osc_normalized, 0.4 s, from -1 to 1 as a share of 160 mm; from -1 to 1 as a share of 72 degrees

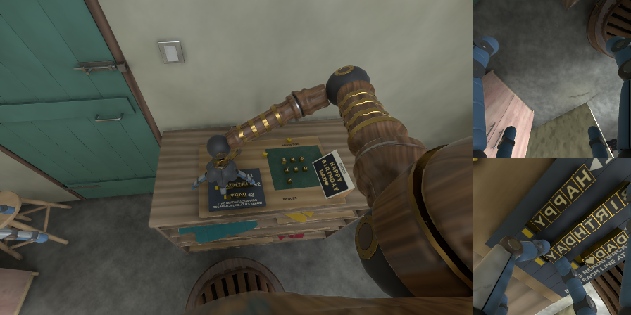R 508 -74 49, 0 0 -100, -98 18 0, 18, tips 0 -18 179, 132 0 168, 0 20 179, -132 0 168. L 365 555 300, 0 0 -100, 0 -100 0, 195, tips 0 110 179, 110 0 179, 0 -110 179, -110 0 179. Base. Head -16 55. Camera 104 -17 848, 55 -16 -82, -28 -96 0

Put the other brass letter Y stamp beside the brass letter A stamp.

[-0.001, 0.001, 0.064, -0.001, 0.000, -0.007, 0.76, 0.000, -0.034, 0.009, 0.000, 0.000, 0.000, 0.000, 0.036, 0.011, 0.000, 0.000, 0.000, 0.000, 0.000, 0.000, 0.000, 0.000, 0.000, -1.00, 0.000, 0.000, 0.000, 0.000, 0.000, 0.000, 0.000, 0.000, 0.000, 0.000, 0.000, 0.000, 0.000, 0.000, 0.000, 0.000, 0.000]
